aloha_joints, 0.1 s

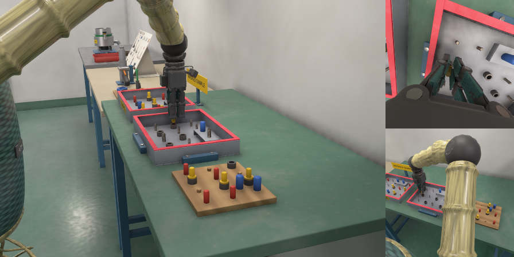R joints 128 -15 57 83 -41 -60 65, 613 355 57, 0 0 -100, 15 -99 0, 11. Torso joints 482. Camera 480 -945 428, 14 94 -31, 99 -15 -2
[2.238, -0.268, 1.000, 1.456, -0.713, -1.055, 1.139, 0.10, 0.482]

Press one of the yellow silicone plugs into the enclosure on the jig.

[2.229, -0.265, 1.006, 1.456, -0.727, -1.058, 1.146, 0.07, 0.483]
